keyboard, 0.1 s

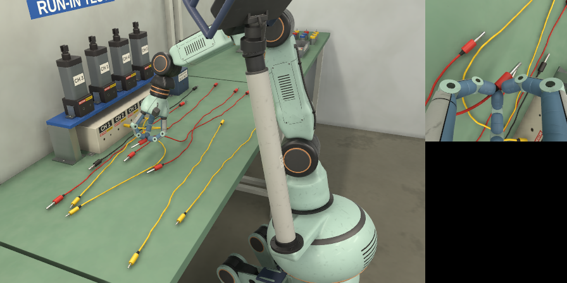R -229 556 1043, -31 92 -25, -89 -19 41, 8, tips 0 -10 132, 15 9 130, -7 6 132. Base. Camera 631, -1 48 88, 100 3 0

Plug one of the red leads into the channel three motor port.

> w16 e7 x8
